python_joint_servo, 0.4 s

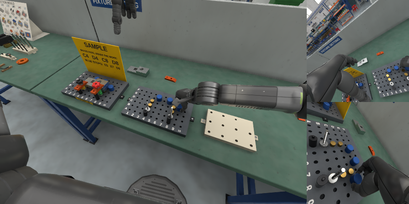R joints 92 32 -108 110 50 -52 65, 464 -36 54, 0 0 -100, 86 50 0, 14, tips 15 26 124, 15 66 125, 6 45 63, -10 43 56, -22 42 51. L joints 120 42 -73 103 87 -104 60, 429 167 429, 0 0 -100, -100 0 0, 96, tips 15 12 123, 21 -106 124, 4 -106 125, -13 -107 122, -28 -104 102. Torso joints 338. Base. Head 12 50. Camera 74 16 545, 62 13 -77, 20 -98 0
right.servo_j([1.605, 0.561, -1.886, 1.920, 0.870, -0.910, 1.135])
right.gripper.move(0.014)
right.move_thumb(0.015, 0.026, 0.124)
right.move_index(0.015, 0.066, 0.125)
right.move_middle(0.006, 0.045, 0.063)
right.move_ring(-0.010, 0.043, 0.056)
right.move_little(-0.022, 0.042, 0.051)
left.servo_j([2.102, 0.727, -1.266, 1.800, 1.526, -1.808, 1.053])
left.gripper.move(0.096)
left.move_thumb(0.015, 0.012, 0.123)
left.move_index(0.021, -0.106, 0.124)
left.move_middle(0.004, -0.106, 0.125)
left.move_ring(-0.013, -0.107, 0.122)
left.move_little(-0.028, -0.104, 0.102)
torso.move(0.338)
base.move(0.000, 0.000, 0.000)
head.move(0.205, 0.870)

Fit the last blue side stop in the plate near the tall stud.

right.servo_j([1.586, 0.557, -1.889, 1.912, 0.848, -0.905, 1.142])
right.gripper.move(0.000)
right.move_thumb(0.016, 0.043, 0.120)
right.move_index(0.017, 0.049, 0.120)
right.move_ring(-0.011, 0.043, 0.055)
right.move_little(-0.022, 0.041, 0.051)
base.move(0.000, 0.000, -0.001)
head.move(0.203, 0.869)
